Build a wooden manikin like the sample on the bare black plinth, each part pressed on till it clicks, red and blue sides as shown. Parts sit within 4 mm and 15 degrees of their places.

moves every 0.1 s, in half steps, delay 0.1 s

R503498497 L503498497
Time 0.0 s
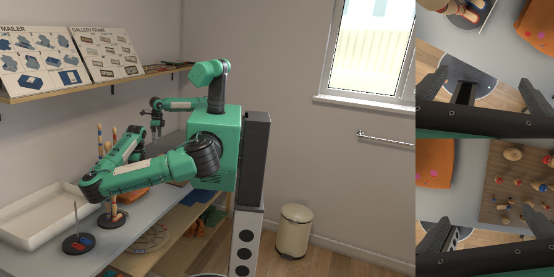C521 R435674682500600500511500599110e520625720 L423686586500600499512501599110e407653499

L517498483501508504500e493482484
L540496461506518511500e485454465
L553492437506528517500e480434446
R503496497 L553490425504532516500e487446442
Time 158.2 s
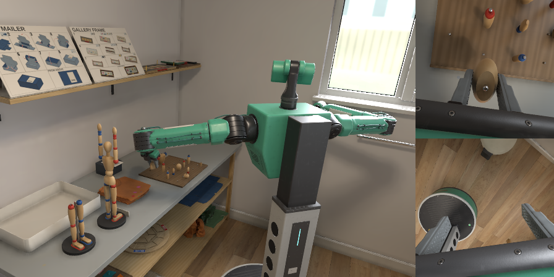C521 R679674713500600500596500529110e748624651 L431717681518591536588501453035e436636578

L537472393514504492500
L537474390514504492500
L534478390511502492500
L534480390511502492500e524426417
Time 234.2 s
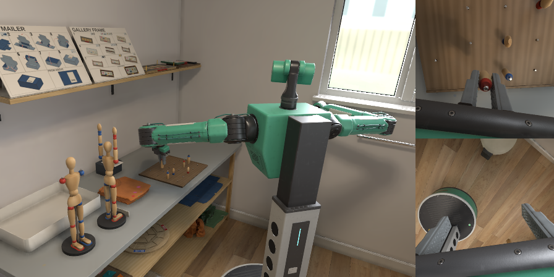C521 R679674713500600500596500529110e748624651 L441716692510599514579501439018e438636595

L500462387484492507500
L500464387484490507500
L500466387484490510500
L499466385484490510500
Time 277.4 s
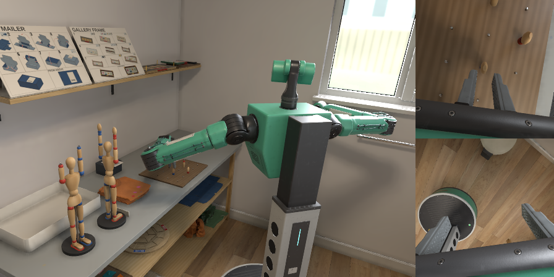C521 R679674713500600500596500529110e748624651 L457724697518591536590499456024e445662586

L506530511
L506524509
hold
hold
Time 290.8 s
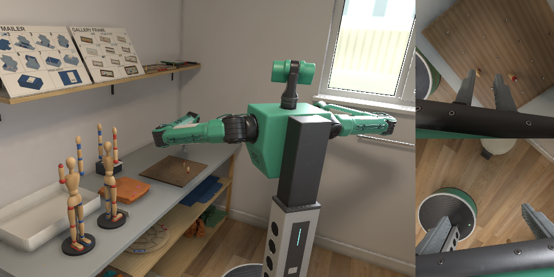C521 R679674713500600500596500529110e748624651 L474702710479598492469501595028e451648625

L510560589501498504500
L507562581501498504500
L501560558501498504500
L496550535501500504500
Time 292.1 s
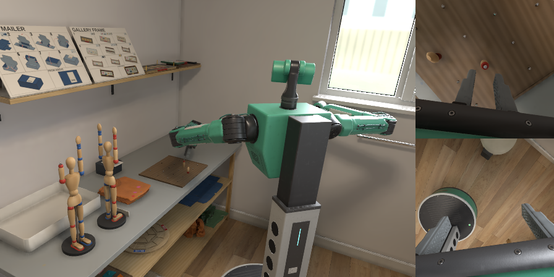C521 R679674713500600500596500529110e748624651 L475720732475597491467500595028e470655646

hold
hold
L493526496e506504503
L487554493
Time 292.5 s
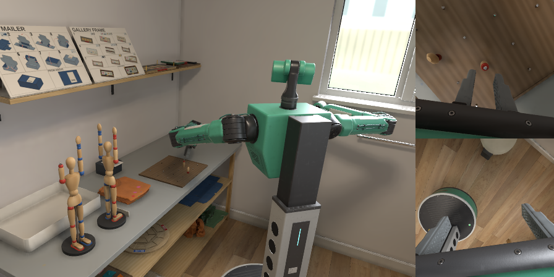C521 R679674713500600500596500529110e748624651 L475720732475597491467500595028e470655646

L486560491
L489544494
L492532494
L494524494
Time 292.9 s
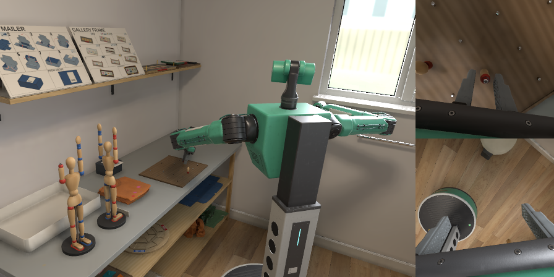C521 R679674713500600500596500529110e748624651 L472732731475597491467500594028e472659646

L496512496
hold
L499498499
L499498499500500500472
hold
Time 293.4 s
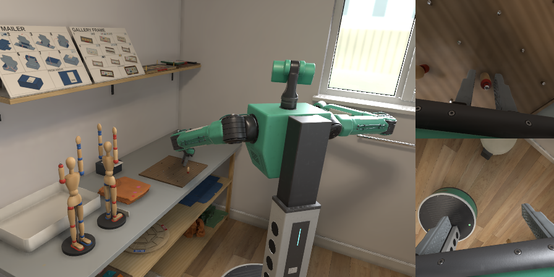C521 R679674713500600500596500529110e748624651 L472735731475597491467500595028e472660645

hold
hold
hold
hold
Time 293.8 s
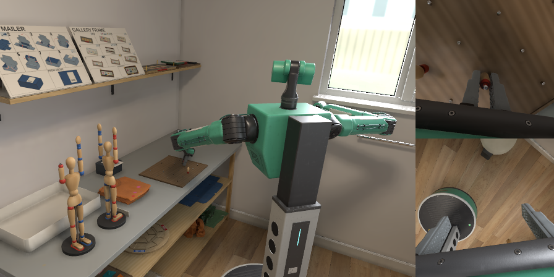C521 R679674713500600500596500529110e748624651 L472734731475596491467500595014e472660646

hold
hold
L500484497
L499466496
L496452484
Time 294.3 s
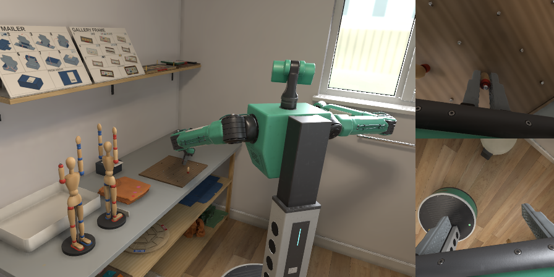C521 R679674713500600500596500529110e748624651 L472733731475596491467500595014e472660645

L493446467501500499500e462478473
L489442443e445476453
L485438422500502497500e437476436
L480442407e435480423
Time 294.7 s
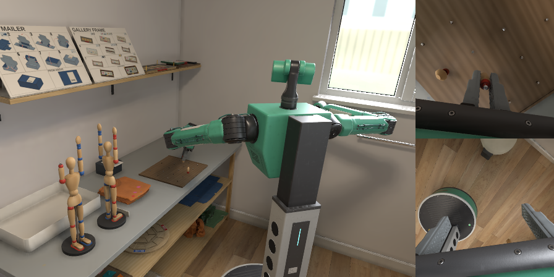C521 R679674713500600499596500529110e748624651 L470721722475597493468499595014e463656639

L481446401e439478419
L481450395499500499500e442474416
L481450398
L481452395
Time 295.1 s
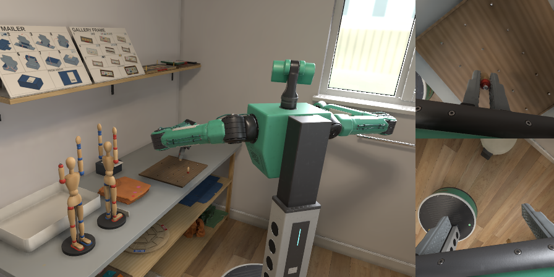C521 R679674713500600500596500529110e748624651 L467710702476597493469499595014e450651621

L479454394499500499500
L481454392
L481454395
L481454395500498497500
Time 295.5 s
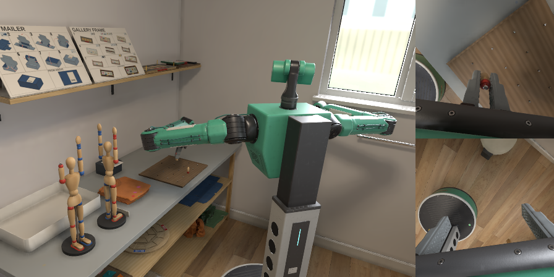C521 R679674713500600500596500529110e748624651 L463701683476597493469499595014e441644601

L479454397
L479454397499498499500
L479452394
L481452395499496499500
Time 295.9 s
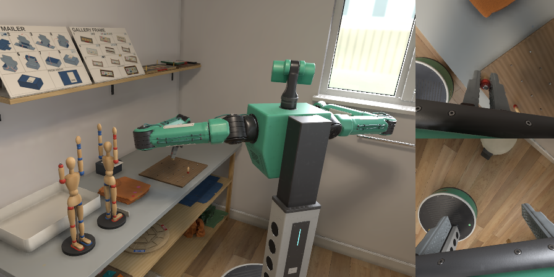C521 R679674713500600500596500529110e748624651 L459691659477597493468499595014e436634580

L481450398
L479450400499496499500
L479448400497494500500
L479446400499492501500
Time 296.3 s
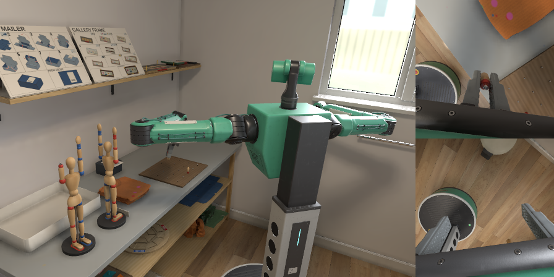C521 R679674713500600500596500529110e748625651 L455682640478597493466499594014e437620557

L479444400500492500500e546438393
L478442401500492500500e554446393
L479444402499492501500
L476442402499492501500
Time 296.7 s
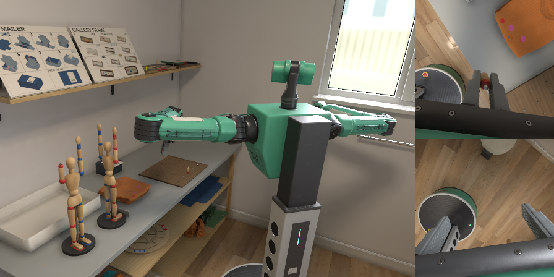C521 R679674713500600500596500529110e748625651 L450669617478597491461499592014e447606534

L475442404497492500500
L475440404499490501500
L473440405499490501500e584474420
L469440407499490501500e582484427
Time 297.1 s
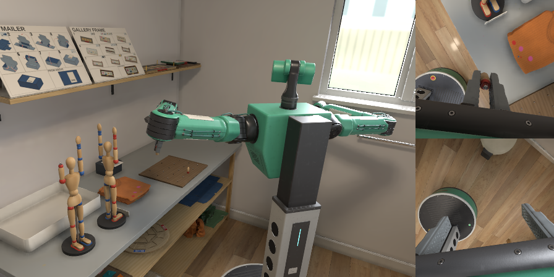C521 R679674713500600500596500529110e748625651 L445657597478597489455499589014e463596513

L466440407497490503500e578488439
L462440405497490503500e575488448
L459442408499490501500e569492456
L454444408499490501500e562494463
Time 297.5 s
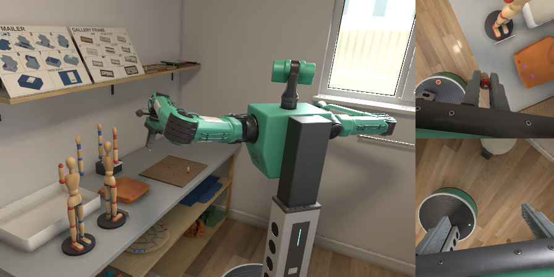C521 R679674713500600500596500529110e748625651 L438644578477597487449500586014e480594499

L452446409497492503500e552492473
L447448412497492503500e540494480
L441454415499492501500
L434458416
